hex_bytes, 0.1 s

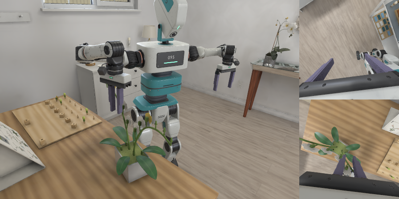R -137 405 740, -2 100 -2, -85 -1 52, 28. L 521 495 1255, 0 100 -1, -89 0 -45, 128. Base. Camera 713, 1 43 90, 100 -2 0

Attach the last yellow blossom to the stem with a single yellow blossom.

800800800800800800C888008008008008008000008107FD7E4
